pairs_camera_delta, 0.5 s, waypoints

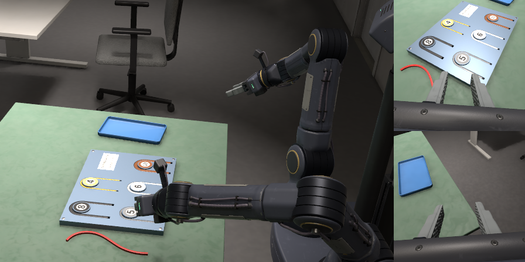R 128 -141 2012, -77 27 57, 46 -39 80, 50. L -125 186 1442, -42 16 90, 90 -7 43, 36. Camera 989, 8 -88 -48

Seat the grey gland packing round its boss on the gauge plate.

R: position x=+0 y=+0 z=+0 | L: position x=+52 y=+14 z=-79 rotation rx=+4.7 ry=-15.5 rz=-10.3 grip=+12
